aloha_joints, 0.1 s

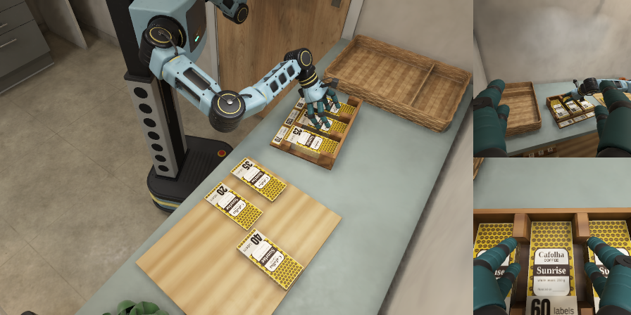R joints 68 32 -75 97 -145 87 -12, 601 -143 901, 59 -18 -79, -29 -96 0, 86, tips 19 -51 131, 19 51 131, -19 51 131, -19 -51 131. L joints 18 32 53 143 -80 91 -88, 355 274 1227, 75 -66 -7, -65 -76 5, 112, tips 19 66 131, 19 -66 131, -19 -66 131, -19 66 131. Torso joints 656. Base. Camera 471 -986 1687, -13 60 -79, 98 22 0
[0.321, 0.552, 0.916, 2.504, -1.400, 1.591, -1.538, 1.00, 0.019, 0.066, 0.131, 0.019, -0.066, 0.131, -0.019, -0.066, 0.131, -0.019, 0.066, 0.131, 1.186, 0.564, -1.312, 1.698, -2.539, 1.513, -0.206, 0.77, 0.019, -0.051, 0.131, 0.019, 0.051, 0.131, -0.019, 0.051, 0.131, -0.019, -0.051, 0.131, 0.656, 0.000, 0.000, 0.000]

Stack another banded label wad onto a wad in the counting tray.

[0.322, 0.553, 0.916, 2.505, -1.401, 1.590, -1.536, 1.00, 0.019, 0.066, 0.131, 0.019, -0.066, 0.131, -0.019, -0.066, 0.131, -0.019, 0.066, 0.131, 1.216, 0.679, -1.257, 1.834, -2.458, 1.594, -0.219, 0.78, 0.019, -0.051, 0.131, 0.019, 0.052, 0.131, -0.019, 0.051, 0.131, -0.019, -0.051, 0.131, 0.656, 0.000, 0.000, 0.000]
